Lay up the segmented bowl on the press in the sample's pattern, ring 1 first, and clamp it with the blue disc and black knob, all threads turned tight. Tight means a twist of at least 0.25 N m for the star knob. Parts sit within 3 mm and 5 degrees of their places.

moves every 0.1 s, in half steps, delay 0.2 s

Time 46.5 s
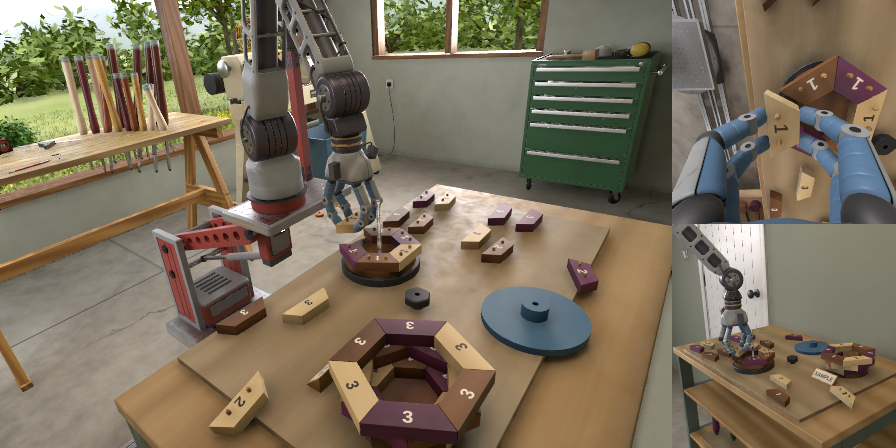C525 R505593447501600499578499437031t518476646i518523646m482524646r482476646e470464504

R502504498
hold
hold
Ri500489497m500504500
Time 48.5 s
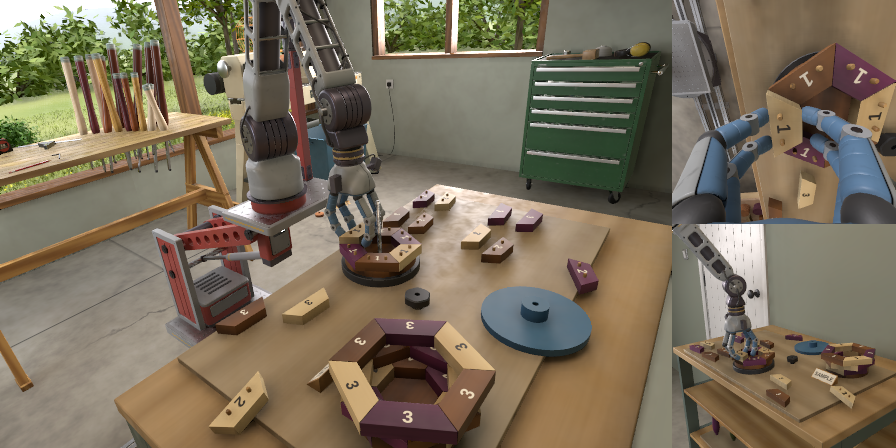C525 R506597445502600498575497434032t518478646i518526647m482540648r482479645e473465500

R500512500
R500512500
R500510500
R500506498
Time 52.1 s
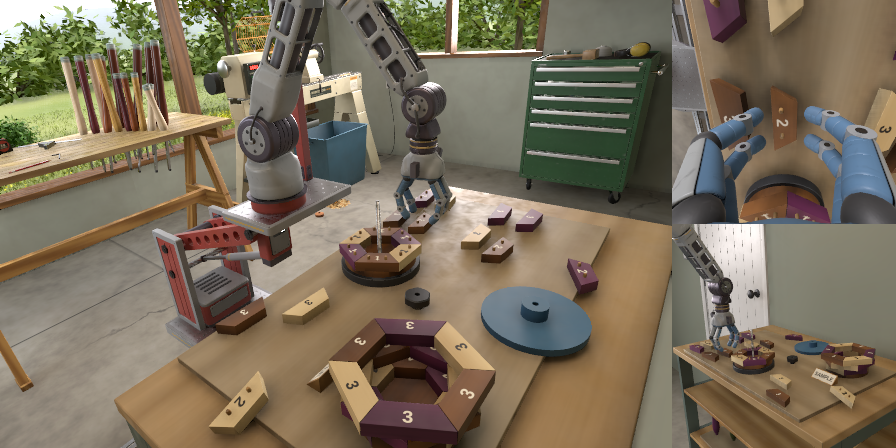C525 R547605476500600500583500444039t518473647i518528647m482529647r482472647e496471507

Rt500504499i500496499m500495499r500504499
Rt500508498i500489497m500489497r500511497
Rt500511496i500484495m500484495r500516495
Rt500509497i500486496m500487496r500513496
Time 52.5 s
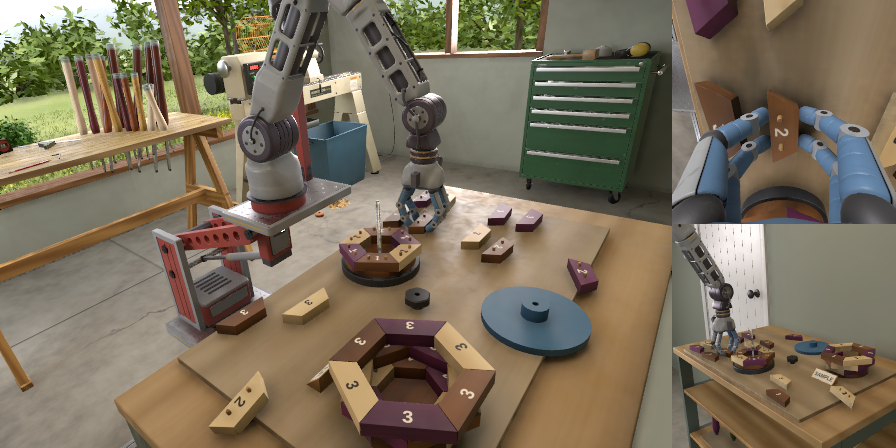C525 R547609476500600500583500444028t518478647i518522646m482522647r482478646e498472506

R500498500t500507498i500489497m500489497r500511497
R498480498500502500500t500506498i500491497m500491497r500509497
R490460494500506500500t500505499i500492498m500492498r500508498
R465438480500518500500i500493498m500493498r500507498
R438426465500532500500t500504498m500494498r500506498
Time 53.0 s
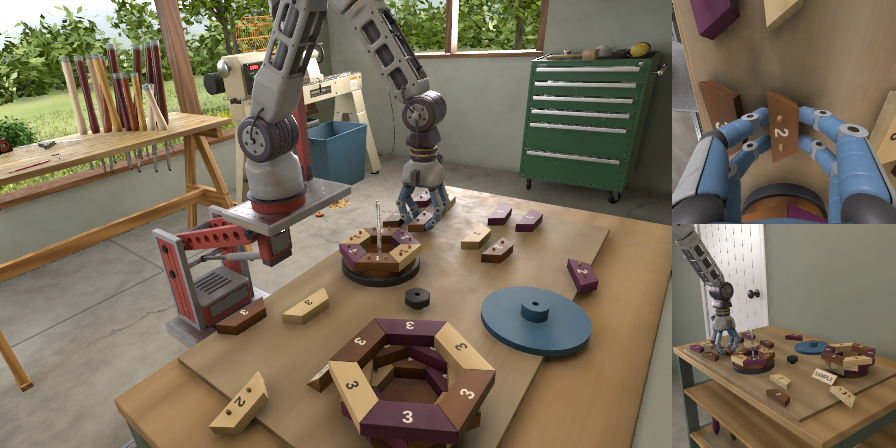C525 R546605476500600500582500442028t518479647i518522646m482522647r482479646e495470508

R408424452500548500500t500504498i500494498
R395434443500558500500i500495499m500495499r500505499
R393450439500556502500t500506499i500492498m500492498r500508498
R403466441500548502500t500509497i500488496m500488496r500512496
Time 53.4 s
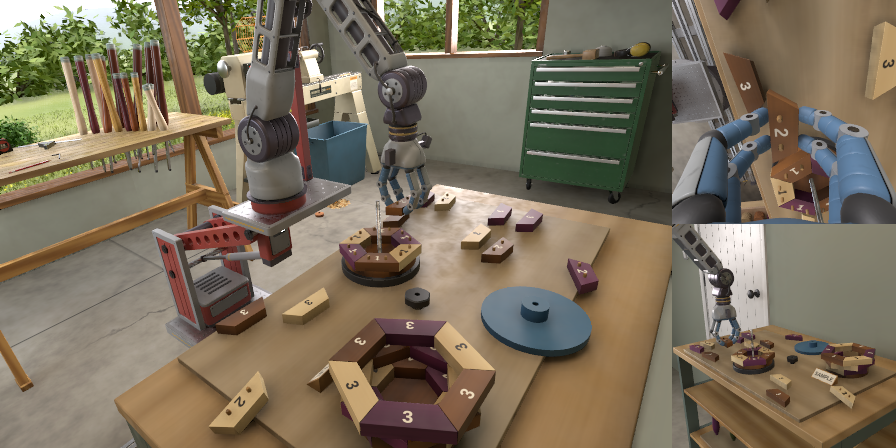C525 R529590467501600501560500420028t518478646i518522646m482522647r482478646e477463512

R424492446500536502500i500487496r500513496
R448514455500522502500t500507497i500488496m500489496r500511496
R473528469500510502500t500507498i500489497m500490497r500510497
R491526484
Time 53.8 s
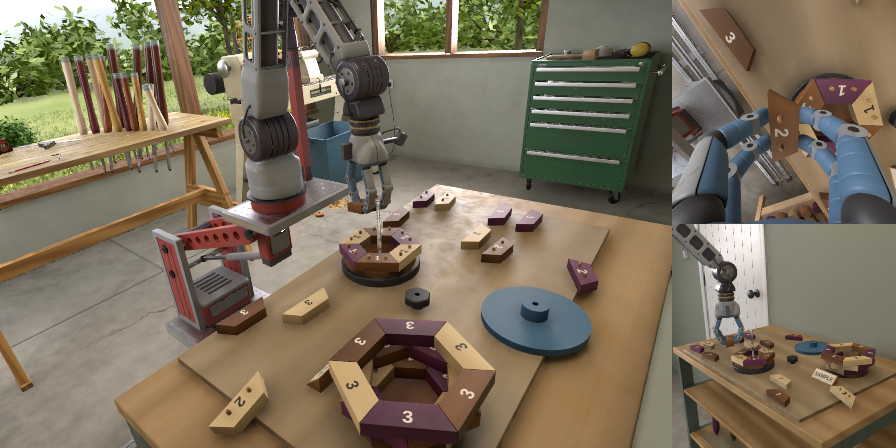C525 R513587456501600501536501407027t518479646i518522646m482522646r482479646e470462511

R500518492i500488496m500488496r500512496
Rt500508497
Rt500508498r500511497
Rm500489497
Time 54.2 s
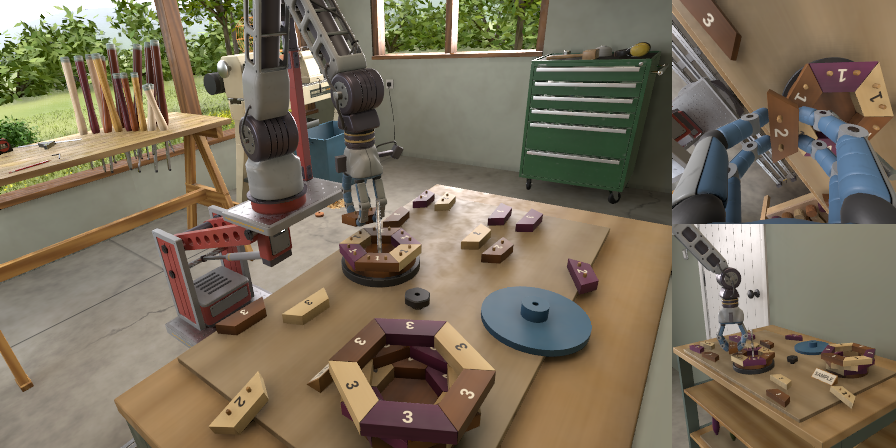C525 R511591454500600501535501406027t518479646i518522646m482522646r482479646e472463508

hold
hold
R502506494t500506498i500490497m500491497r500510497
R505514488498500500500i500491497r500509497
R504518490i500492498m500492498r500508498
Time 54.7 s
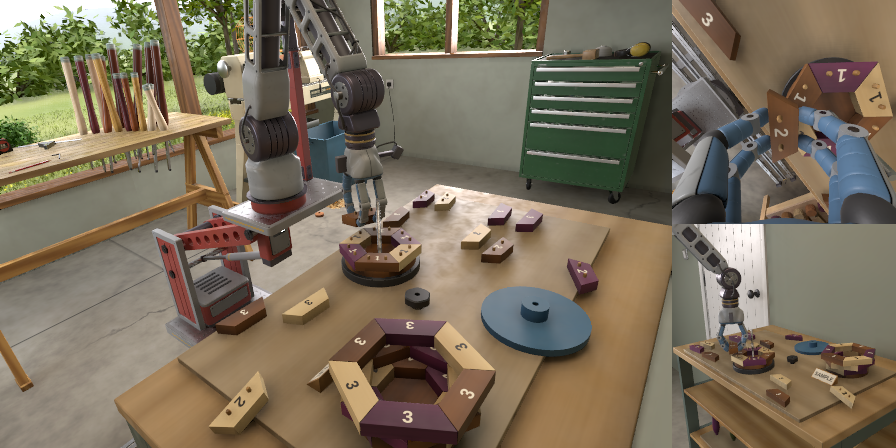C525 R511591454500600501535501406027t518479647i518522646m482522646r482479646e472463507

R502516496
R500514500
R500512500
R500508500
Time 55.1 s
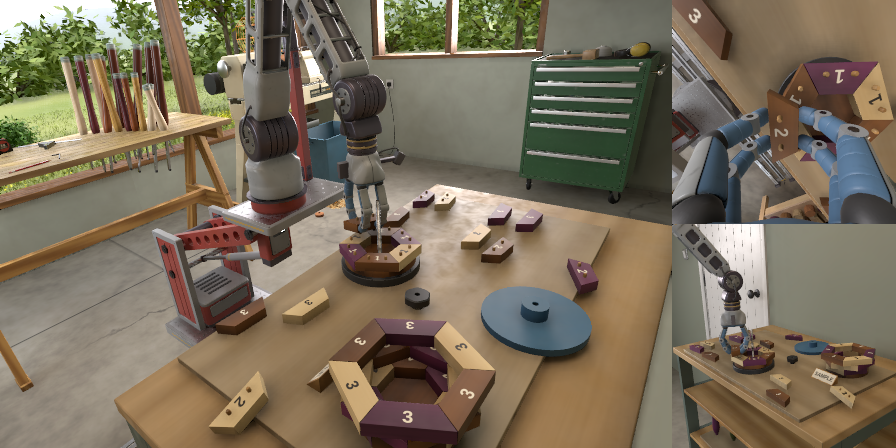C525 R512595452500600500535500406028t518479646i518522646m482522646r482478646e474464505

hold
hold
Rt500504498i500493498m500494498r500506498
R500498500t500501500i500498500m500498500r500502500
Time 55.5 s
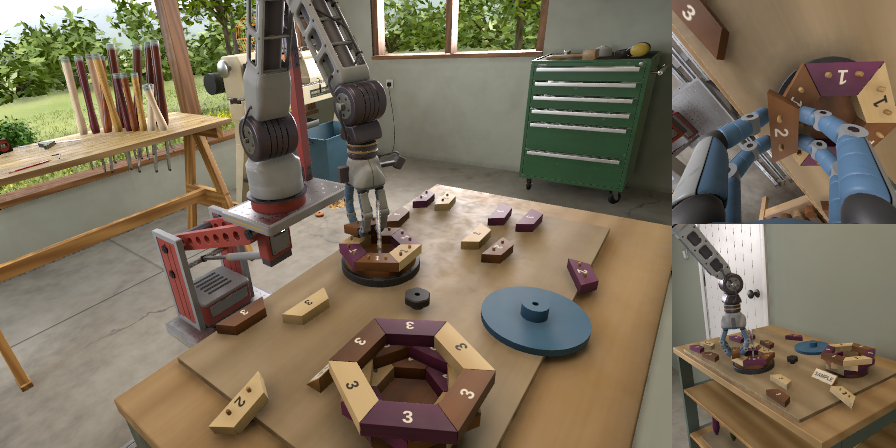C525 R512596452500600500535500406028t518478646i518522646m482522646r482478646e474465504

Rt500499500i500501500m500501500r500499500
hold
Ri500501500m500501500r500499500
R500498500t500499500i500501500m500501500r500499500
R500486502t500497500i500503500m500503500r500497500
R502472506t500493500i500506500m500506500r500494500
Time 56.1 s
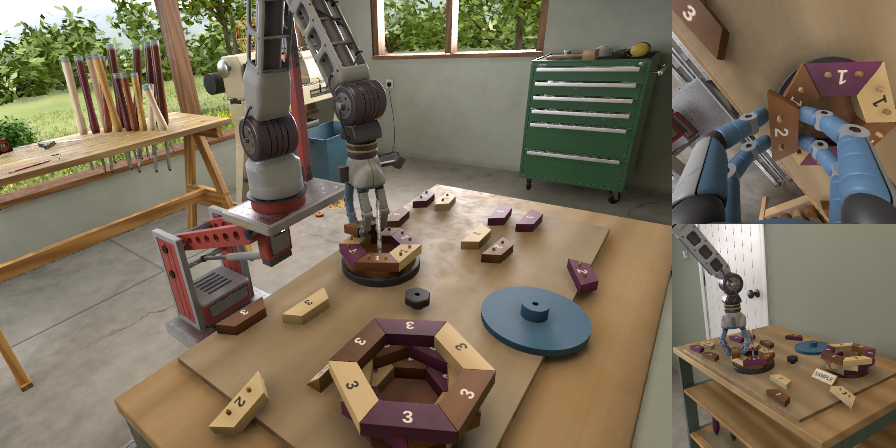C525 R512596452500600500535500406031t518477647i518524647m482524647r482477647e474465504

R515462525500496500500t500492500i500507500m500507500r500492500
R534464546500490500500
R561472571500480500500
R584484588500472500500
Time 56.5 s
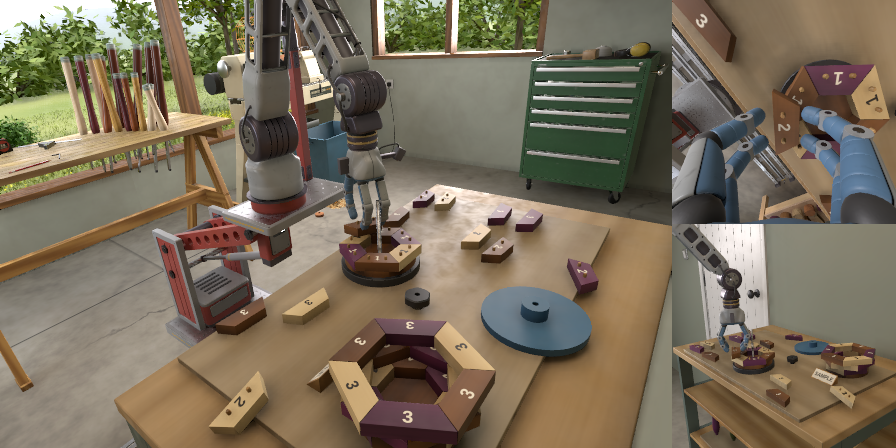C525 R514590455500600500537500407045t518469647i518530647m482530647r482470647e472462510

R597496599502466500500
R603506599502462500500
R605514599502458500500
R607516597502458498500
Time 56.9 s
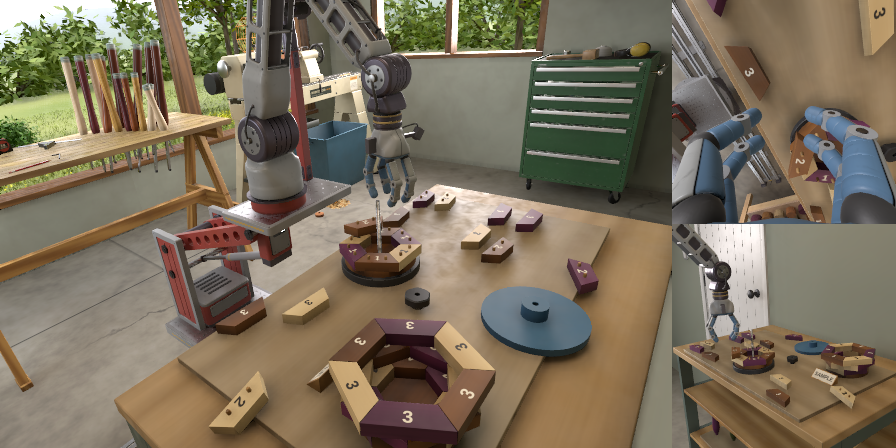C525 R532587473500600500555500417048t518468647i518532647m482532647r482468647e477462517

R605524597502460498500
R604530595502462498500
R592538584500470498500
R577544568500478498500
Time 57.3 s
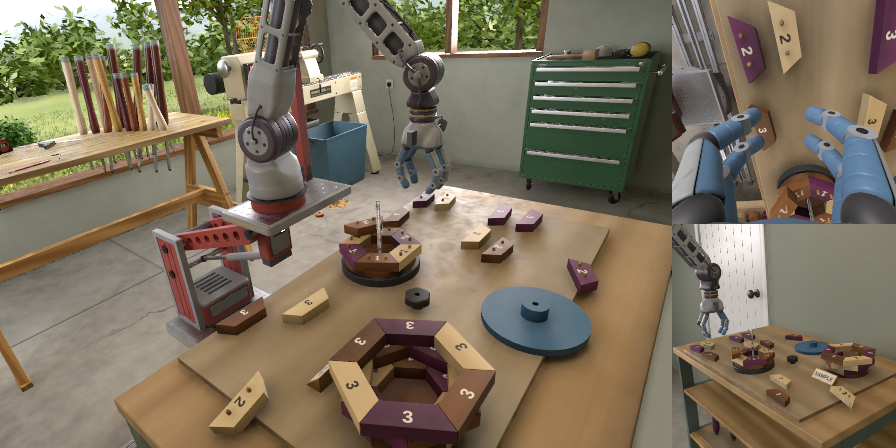C525 R554591494500600500577500436048t518468647i518532647m482532647r482468647e491466520

R548542542
R523536521502496500500
R508520506
R502510500
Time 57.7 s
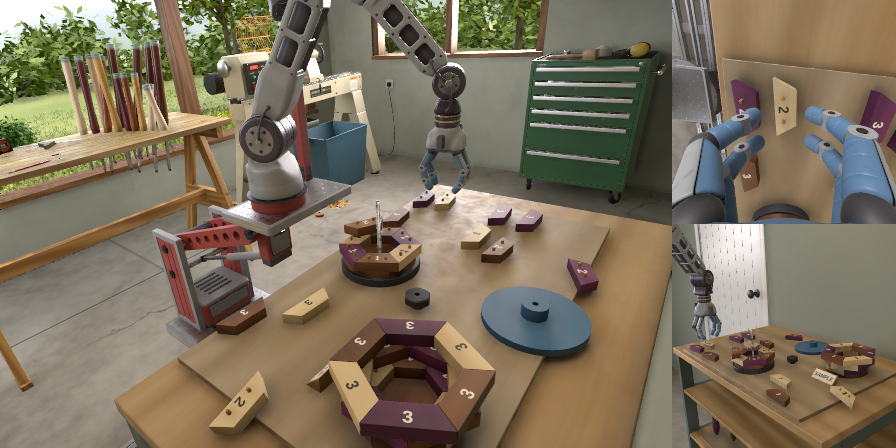C525 R567599506500600499585500447048t518468647i518532647m482532647r482468647e503471522

hold
hold
hold
R500516500t500502500i500498500m500498500r500502500
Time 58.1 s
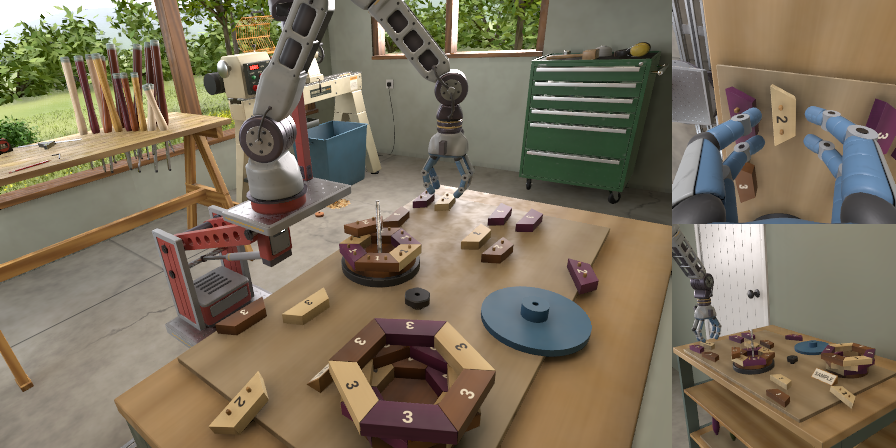C525 R567601506500600500585500447048t518468647i518532647m482532647r482468647e503472522

R502530500t500505500i500495500m500494500r500505500
R502536500t500508500i500491500r500509500
R500528500500500498500t500505500i500495500m500495500r500505500
R500518500t500505500i500495500m500495500r500505500
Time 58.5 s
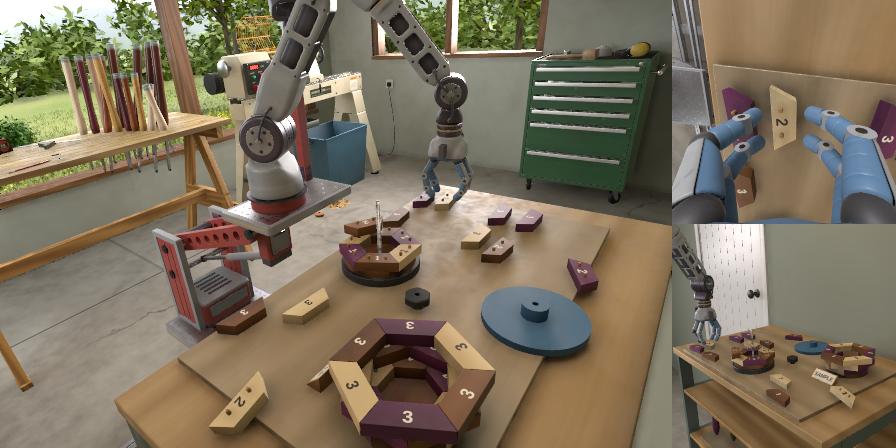C525 R568605506500600500585500447041t518471647i518529647m482528647r482471647e507474521

Rt500502499i500497499m500497499r500503499
Rt500506499i500491498m500491498r500509498
Rt500502500i500498500m500498500r500502500
Rt500504499i500494499m500494499r500506499
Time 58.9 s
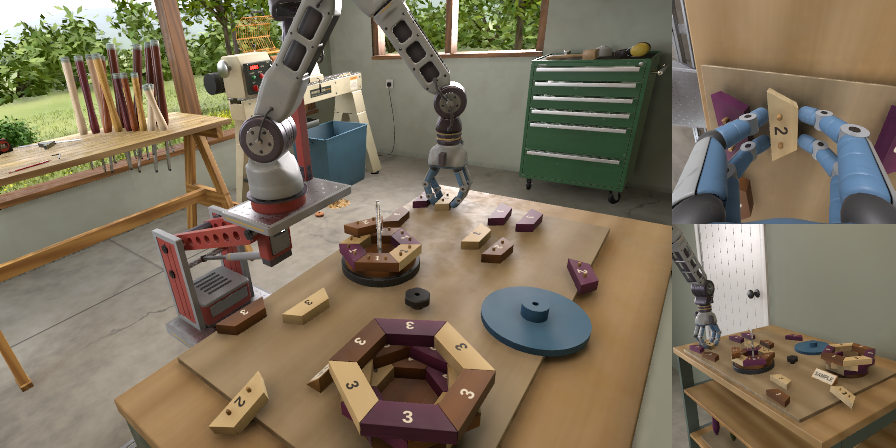C525 R568608506500600500585500447030t518477646i518523646m482523646r482477646e508474520

R500498500t500509497i500487496m500487496r500513496
R498484498t500512496i500483494m500483494r500517494
R496466490500506500500t500510497i500485495m500485495r500515495
R486452465500528500500t500509497i500486495m500486495r500514495
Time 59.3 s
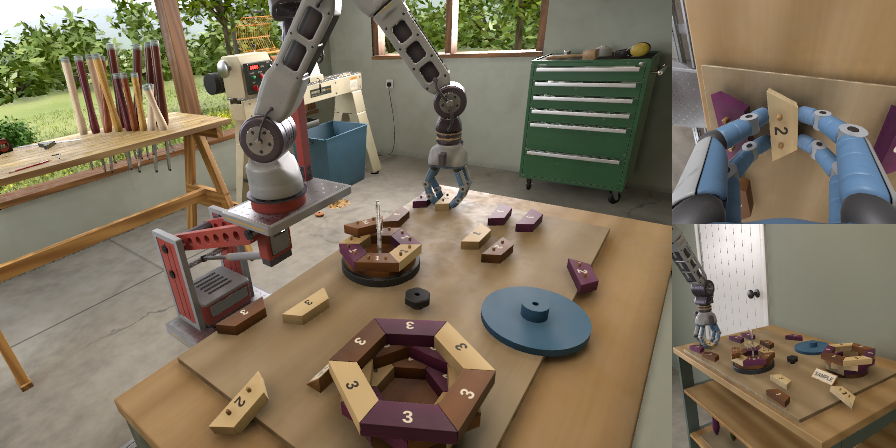C525 R568608506500600500585500447027t518478646i518522646m482522646r482478646e507474521

R477450437500554500500i500487496m500487496r500513496
R470452420500576500500t500508497m500488496
R470462414500590502500i500488496r500512496
R468468416500594502500
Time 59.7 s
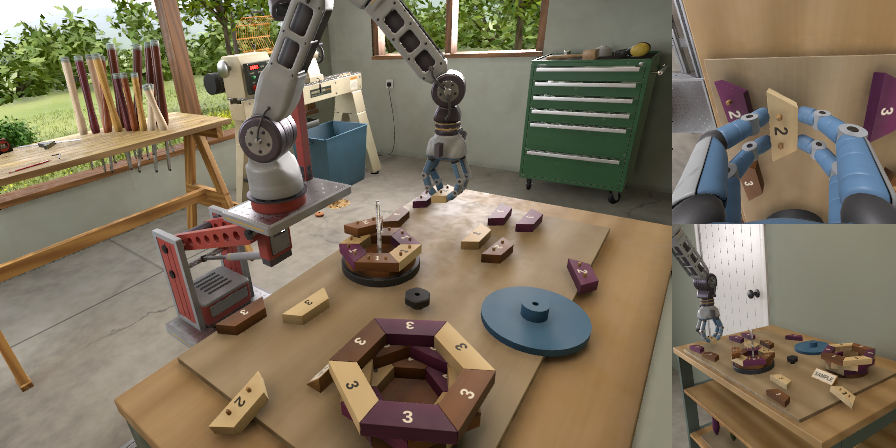C525 R564598497501600500568499427027t518478646i518521646m482522646r482478646e499470518

R470474420500594502500i500487496m500487496r500513496
R471476427498594500500
R473480429498594502500t500509497i500486495m500486495r500514495
R473480429498594502500
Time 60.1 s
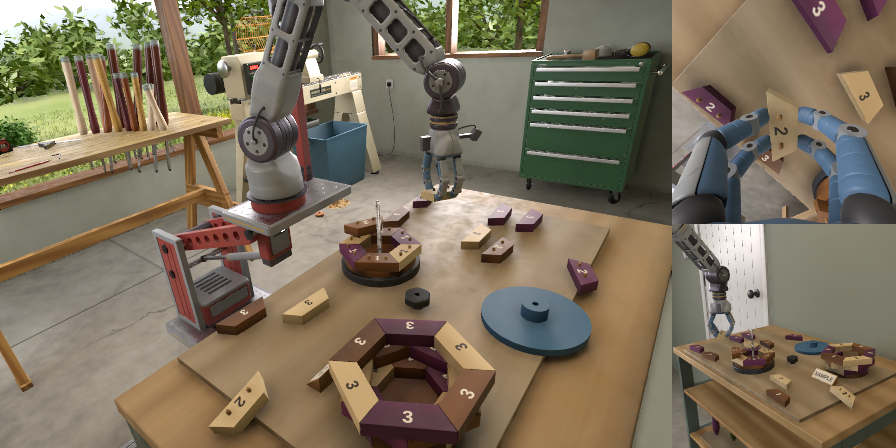C525 R558592480500600501507501400027t518478646i518521646m482521646r482478646e493468512

R473484429500596502500
R471484429500596500500
R471486427500594500500
R470486422498594502500
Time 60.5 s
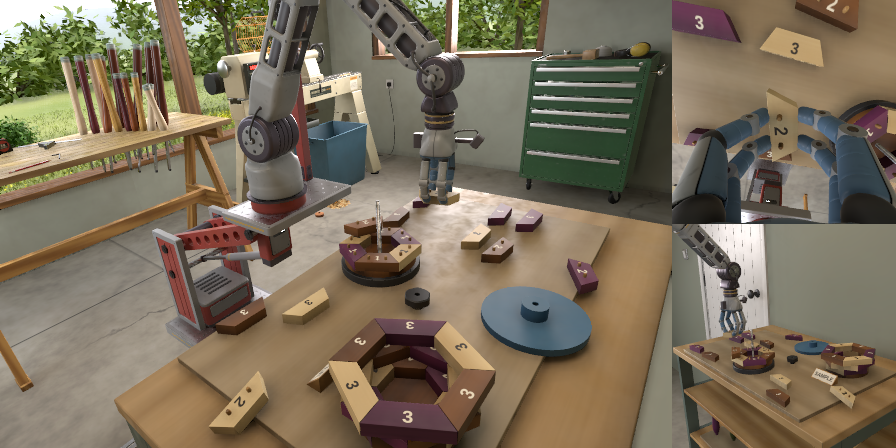C525 R552588465500600501443501418027t518478646i518521646m482521646r482478646e490468507

R468488418498594502500
R464492416500590502500
R462500416500582500500
R462510424500566500500
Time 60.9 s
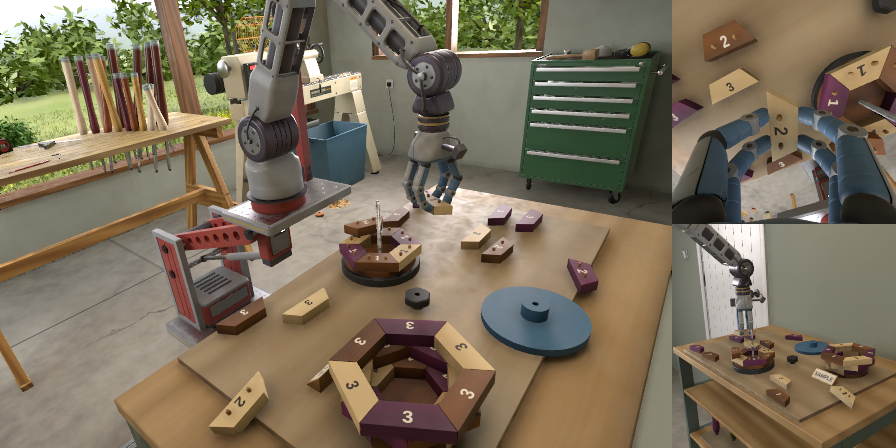C525 R545585449500600500404500472027t518478646i518521646m482521646r482478646e488470500

R463520440498548500500
R474526463498526502500
R483524487
R492516498
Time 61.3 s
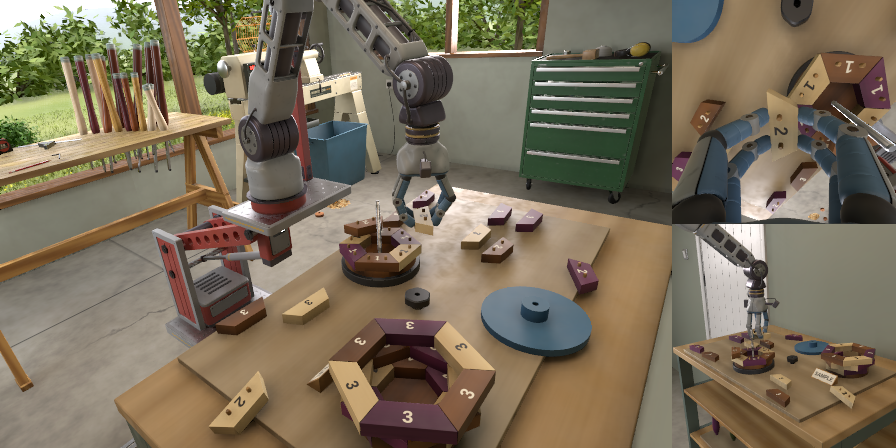C525 R537588435501600500401501515027t518478646i518521646m482521646r482478646e487472493

hold
hold
hold
hold
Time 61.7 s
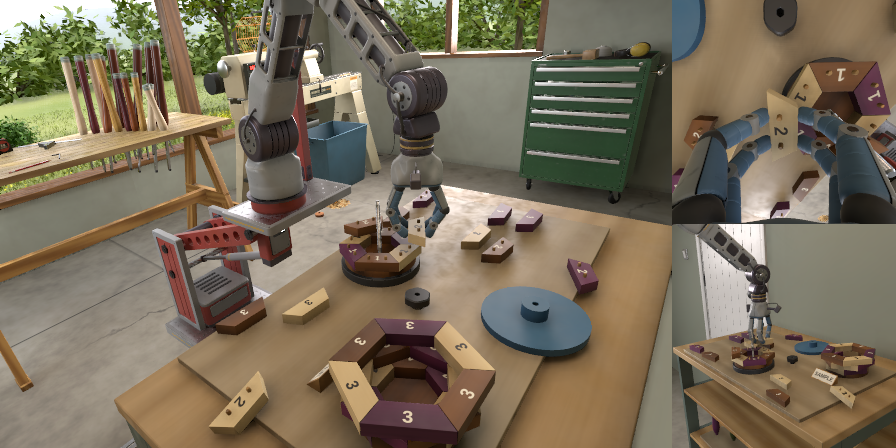C525 R536591434500600500401500516027t518478646i518521646m482521646r482478646e487473492

hold
hold
R502500500
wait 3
R492508502500502500500
R484514503
R486518503502502498500
R494516502
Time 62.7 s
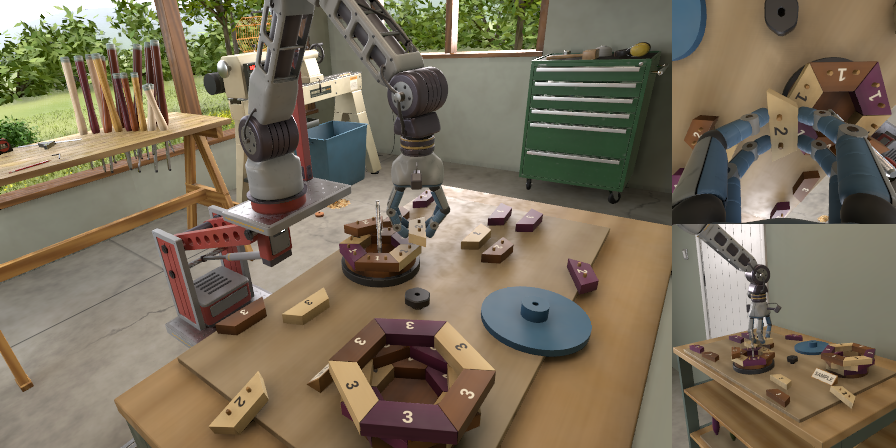C525 R535592434500600500401500517027t518478646i518521646m482521646r482478646e487473492

R500516500500500500500
R500512500
R500508500
hold
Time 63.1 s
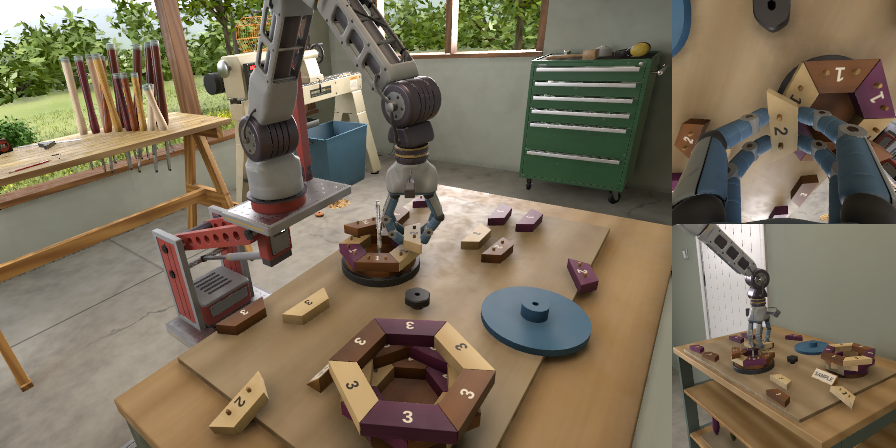C525 R534595434501600500402501517027t518478646i518521646m482521646r482478646e487473491

hold
Rt500505499i500493498m500493498r500508498
R500500500t500499500i500499500m500499500r500501500
Ri500501500m500501500r500499500
R500500500
Rt500499500i500501500m500501500r500499500
R500498500
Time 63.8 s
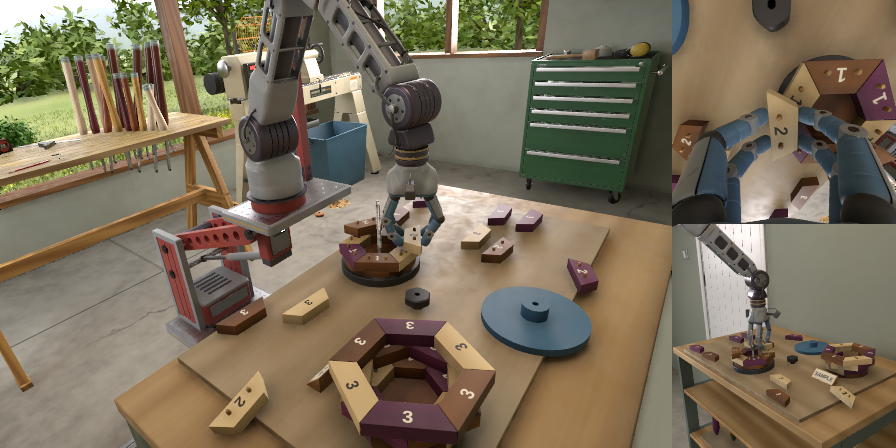C525 R534595434501600500401501517030t518477646i518523646m482523646r482477646e487473491

R502486500t500495500i500505500m500505500r500495500
R506474498t500492500i500508500m500508500r500492500
R528464491
R557464485
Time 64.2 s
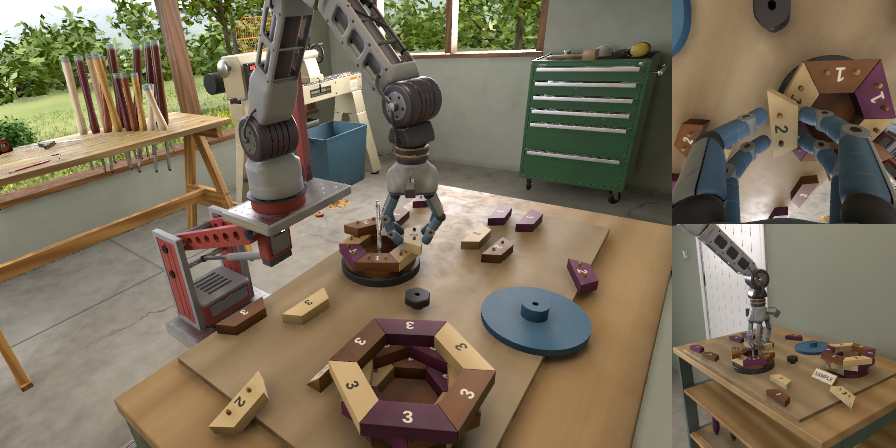C525 R534593434501600500402501517040t518472646i518527646m482527646r482472647e487473492

R591474474500502500500i500502500
R616486465500504500500m500501500
R632498460500504500500
R638506459500504500500
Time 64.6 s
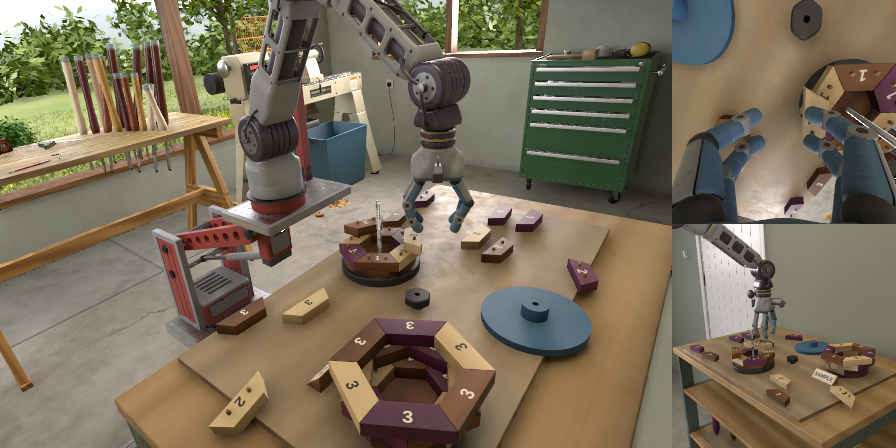C525 R551587429500600500402500519047t518468646i518531646m482532646r482468647e495478489

R638516459500504500500
R636520458500504500500
R628522462
R618526464498502498500
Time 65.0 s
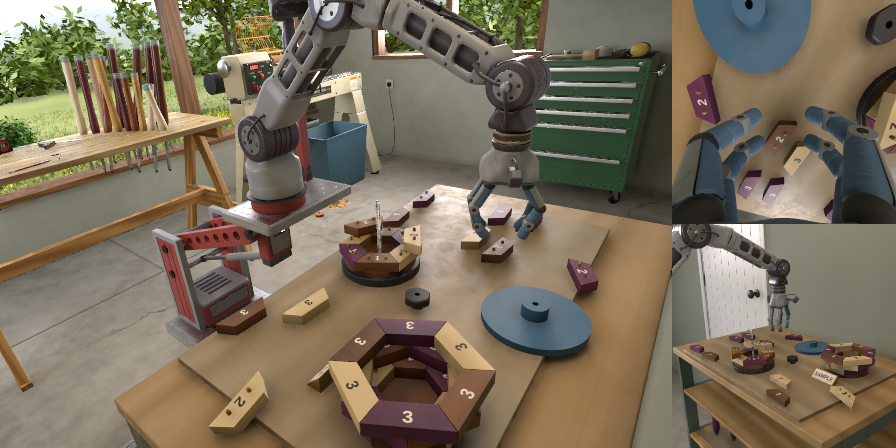C525 R579589421499600501402499521047t518468646i518532646m482532646r482468647e513496479

R602530469498502498500
R585534472
R571534477498502498500
R547534484
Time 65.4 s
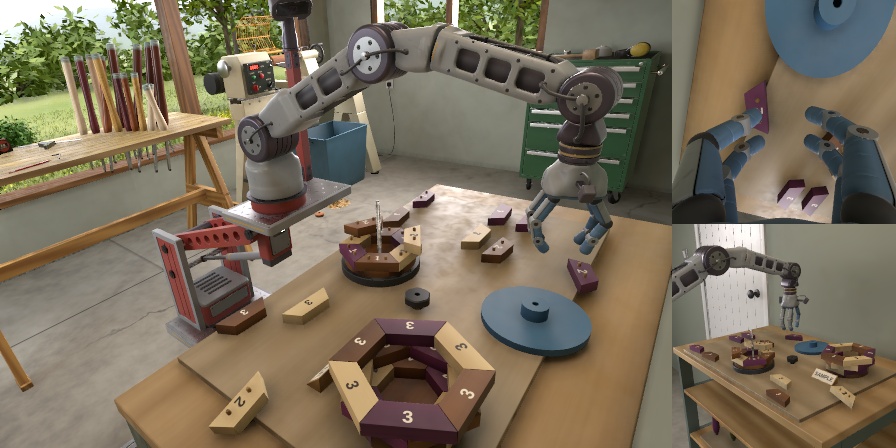C525 R601595414499600501403499522048t518468646i518532646m482532646r482468647e528522473

R524532493
R508518496
R504508498
hold
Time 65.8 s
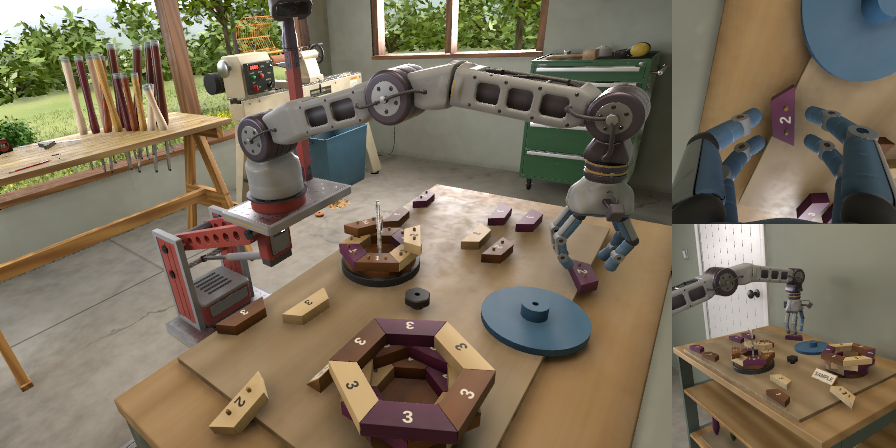C525 R607601412500600500403500523048t518468646i518532646m482532646r482468647e533536470

hold
hold
R500514500t500501500i500499500m500498500r500502500
R498530502t500505500i500495500m500495500r500505500
R498538502t500508500i500492500m500492500r500508500
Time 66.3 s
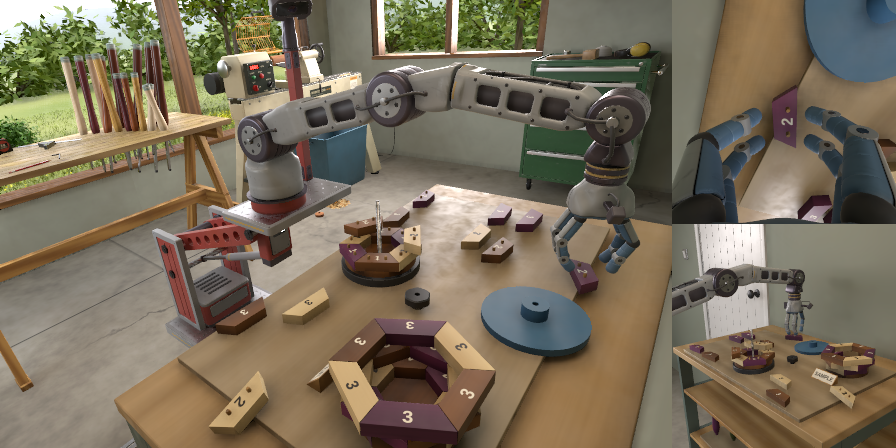C525 R607602412500600500403500523047t518468646i518532646m482532646r482468647e533536470

R500532500i500495500m500495500r500505500
R500520500t500504500i500495500m500495500r500505500
Rt500499500i500499500m500499500r500501500
Rt500504499i500494498m500494498r500506498
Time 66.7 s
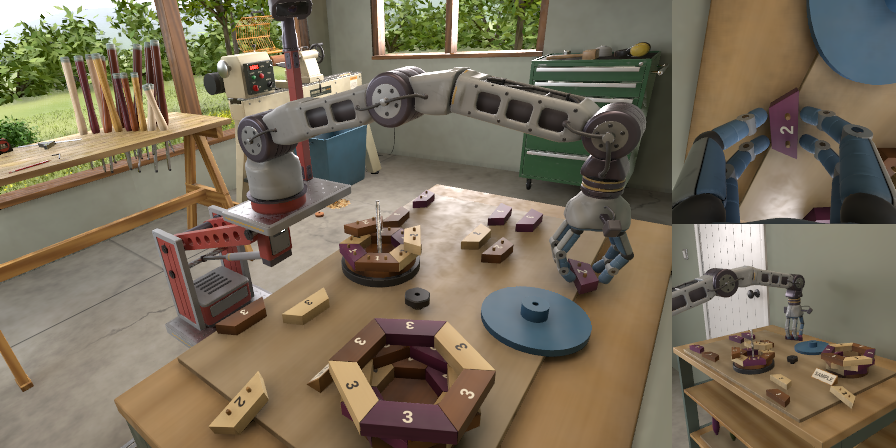C525 R607609412500600500403500523034t518476646i518525646m482525646r482475647e533537470

Rt500501500i500499500m500499500r500501500
R500500500502500500500t500500501i500499500m500499500r500501500
R500498500t500504499i500492498m500492498r500508498
R498484500t500510497i500485495m500485495r500516495
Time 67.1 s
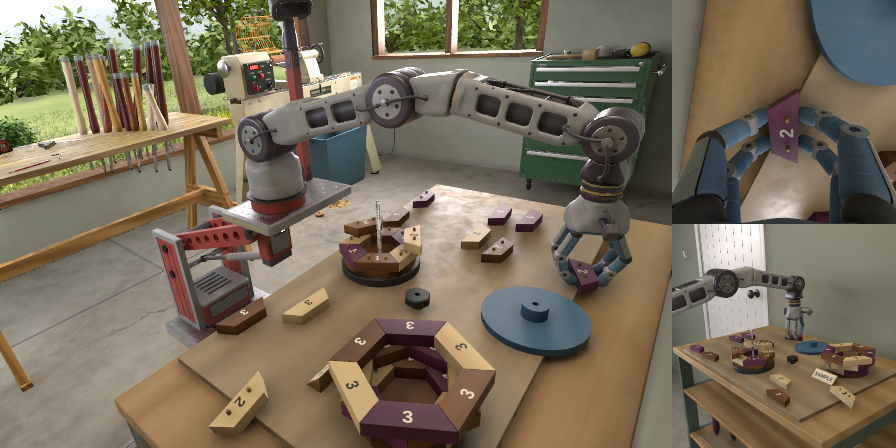C525 R607609412500600500403500523031t518477646i518523646m482523646r482477646e533537470

R490466500500498500500t500512496i500483494m500482494r500518494
R460456500500490500500i500485495
R428456501500482500500i500485495
R394452501500470500500
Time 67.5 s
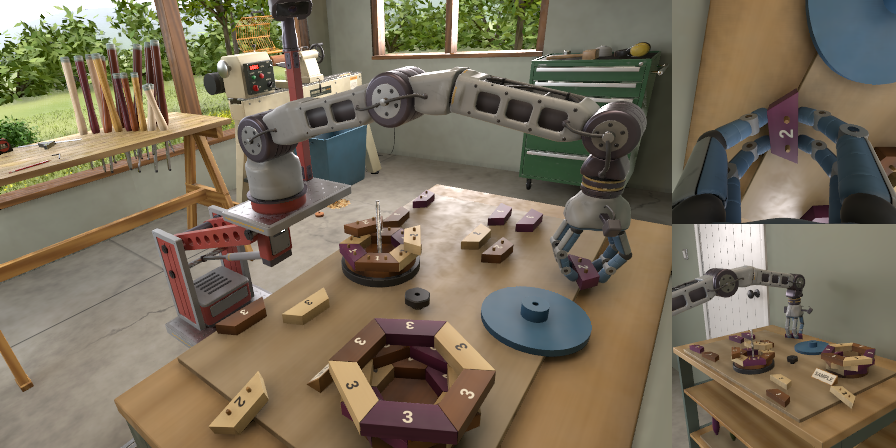C525 R606605412500600501402500522027t518478646i518521645m482521646r482478646e531530471

R374458502500460500500
R360460503500450500500
R358466503500446500500
R358472503500442500500
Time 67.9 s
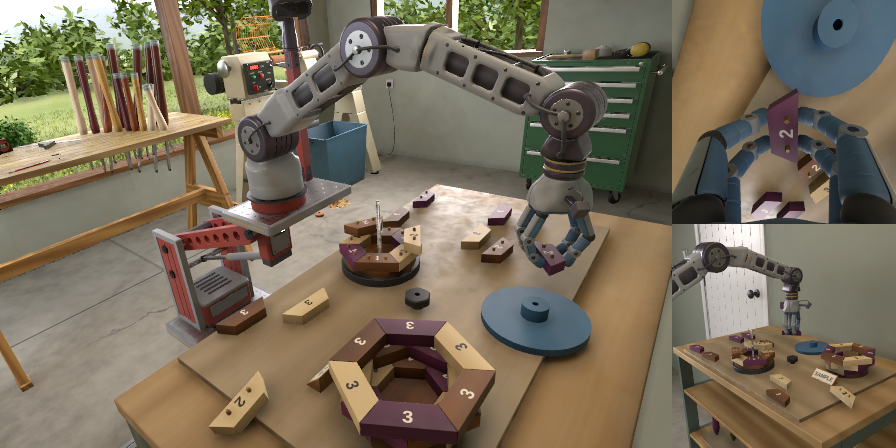C525 R583596412501600500400501498027t518478646i518521645m482521646r482478646e515502474

R358474505502440502500
R357476507502440502500
R359476507500442500500
R359478511500448500500
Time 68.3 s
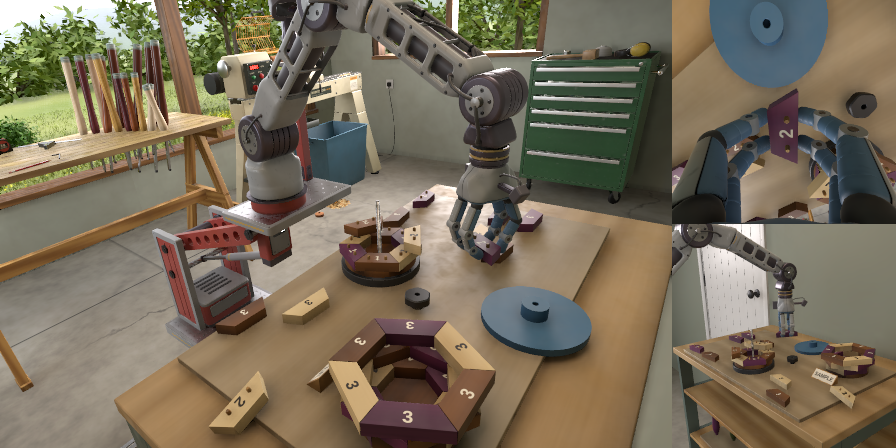C525 R553590413500600500409500458027t518478646i518521645m482521646r482478646e497485479

R359484513502454502500
R369490518502464502500
R383498522500474500500
R409508526500486500500
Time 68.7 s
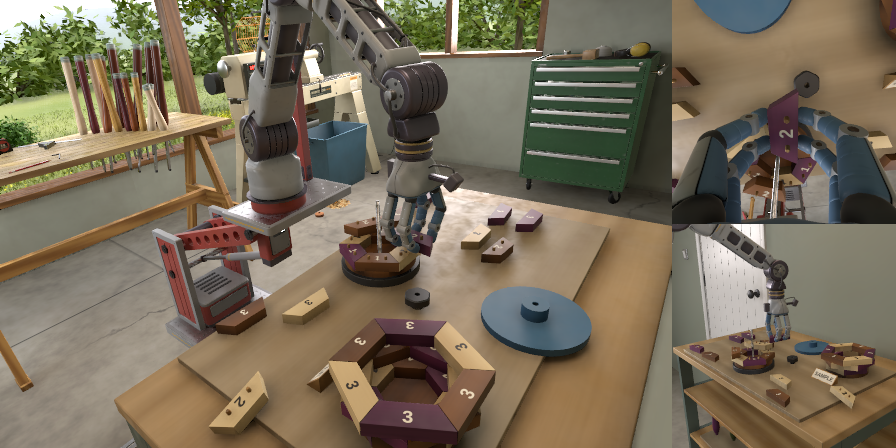C525 R524586416500600500430501429027t518478646i518521645m482521646r482478646e481474485

R435518525500494502500
R467524520
R487524515
R500516508
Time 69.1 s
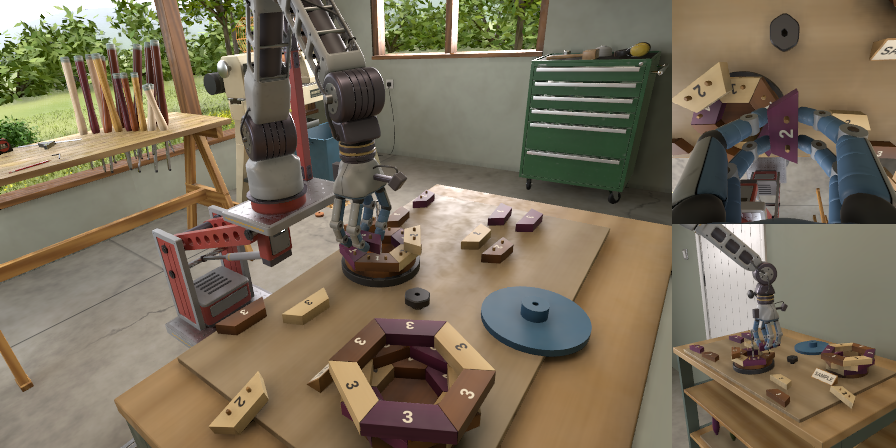C525 R507588421500600500437500423027t518478646i518521645m482521646r482478646e474470489

hold
hold
hold
hold
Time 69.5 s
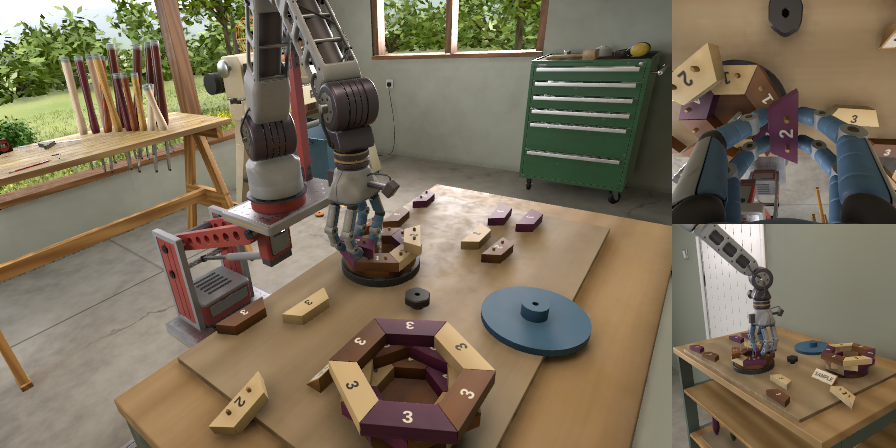C525 R506591423500600500437500423027t518478646i518521645m482521646r482478646e474470489

R506510506500502500500
R508520510500504500500
R508522508
R504516504
R502514502
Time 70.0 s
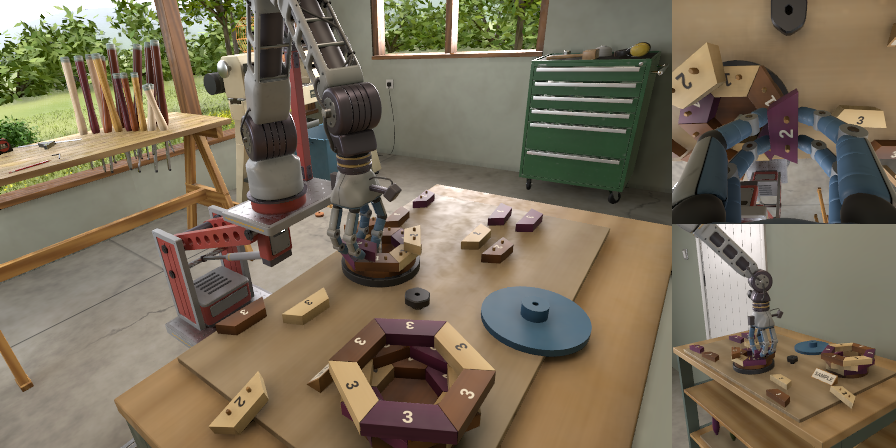C525 R507594424500600500435500424027t518478646i518521645m482521646r482478646e475471488

R500514500
hold
hold
hold
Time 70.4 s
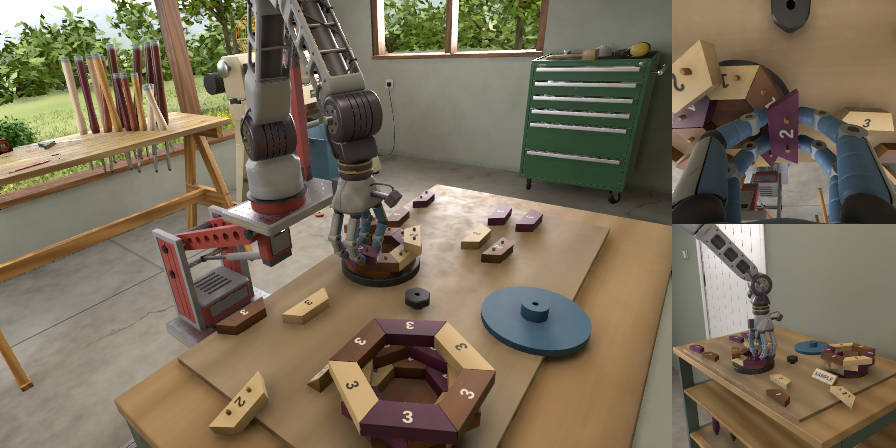C525 R508597424500600500435500424027t518478646i518521645m482521646r482479646e476472487

Rt500508498i500489497m500488497r500513496
R500500500t500503499i500496499m500496499r500504499
Rt500499500i500501500m500501500r500499500
hold
Rt500499500r500499500
R500498500t500499500i500501500m500501500
R500486498t500497500i500503500m500503500r500497500
R496470494500498498500t500493500i500507500m500507500r500493500
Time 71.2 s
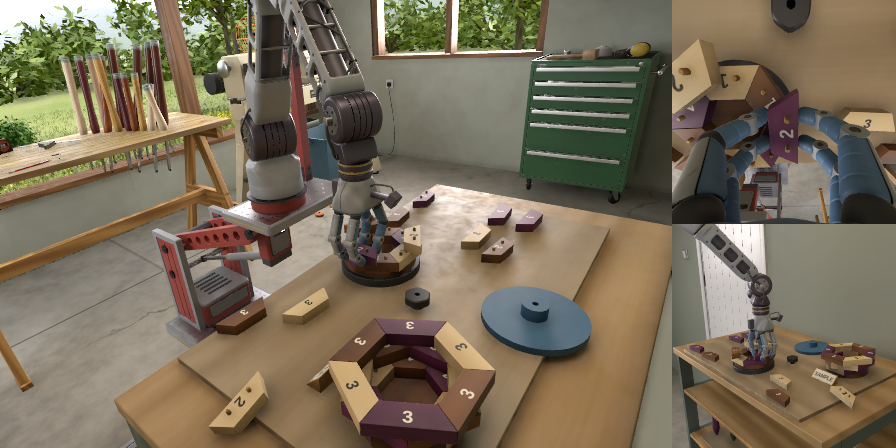C525 R508596424500600500435500424031t518476646i518523646m482523646r482476646e476472487

R483456475500490498500i500508500m500507500r500493500
R470450453502478496500r500494500
R452460420504460494500t500498500i500503500m500503500
R439472397506446492500
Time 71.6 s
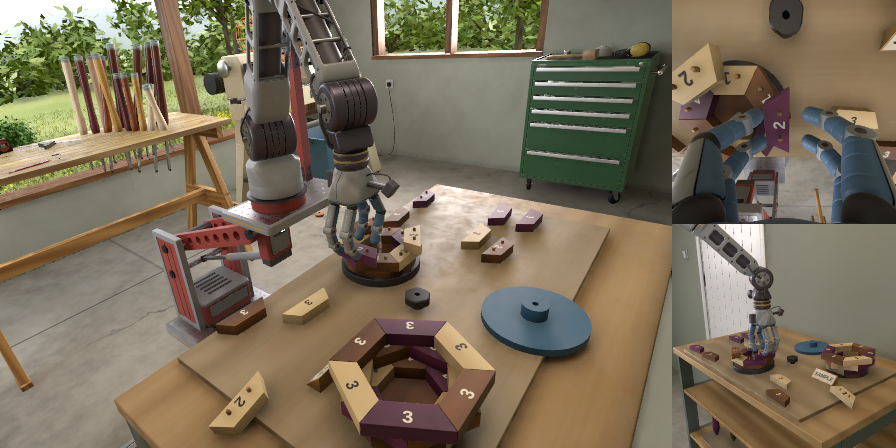C525 R504588420501600501441501419045t518469646i518530646m482530646r482470646e473470488

R432490383506432490500i500501500
R430500379505424486500i500501500
R428512376505418484500i500501500
R430516379503416482500i500500501
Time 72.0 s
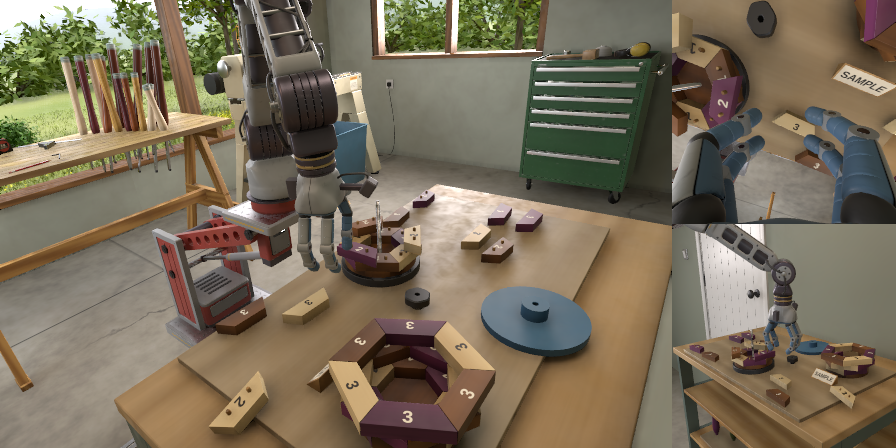C525 R491585397507600507483508402047t518468646i518532646m482532646r482468646e467478473

R432524379501416482500
R432526381499420480500
R437532387499428482500
R441532395497438482500
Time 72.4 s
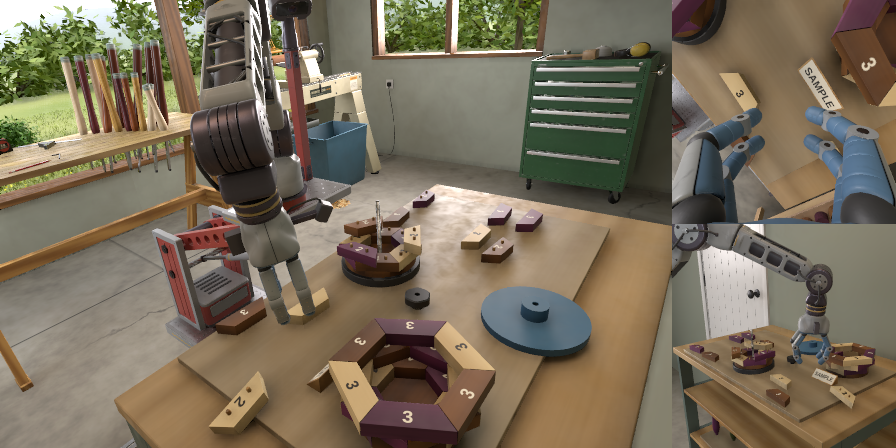C525 R476589372513598515542508409048t518468646i518532647m482532646r482468646e460497451

R452534412497452486500
R461532430496466490500
R471532443496476492500
R478534459498486496500
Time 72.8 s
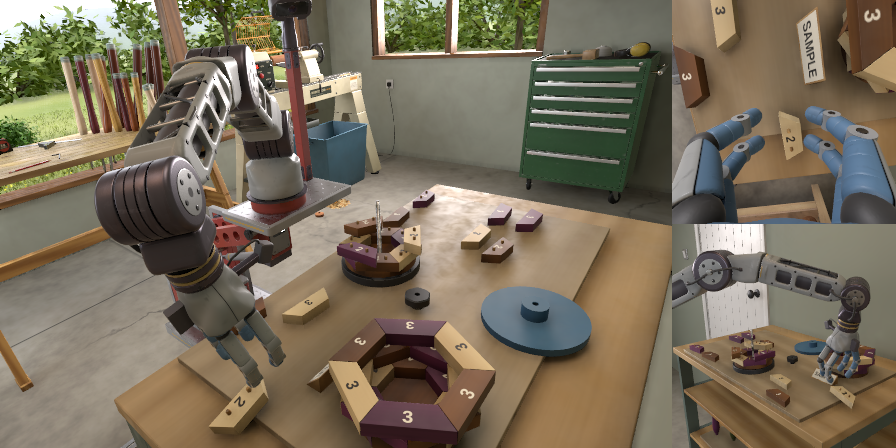C525 R466596354517597519572502430048t518468646i518532647m482532646r482468646e454524435

R487534475498494498500
R496520490
hold
hold
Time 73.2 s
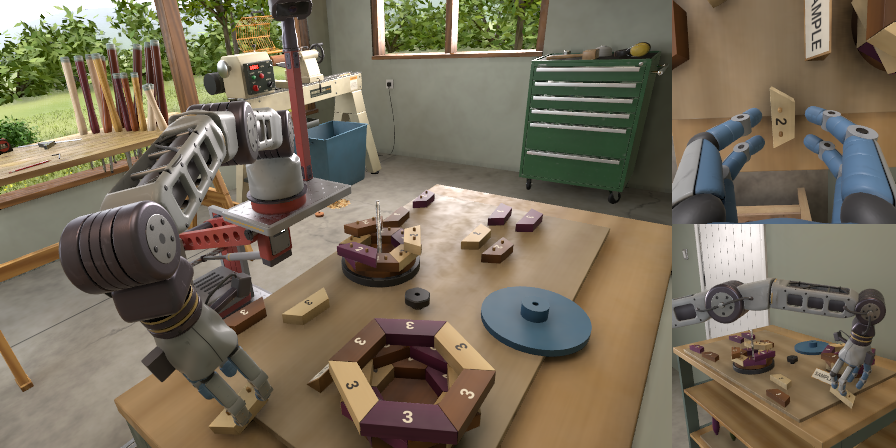C525 R462602348518596520576499435048t518468646i518532647m482532646r482468646e452540430

hold
hold
R504516504t500502501i500497500m500498501r500502501
R506530508500502502500t500506501i500493500m500494501r500506501
R508534510t500509500i500495500m500491500r500509500
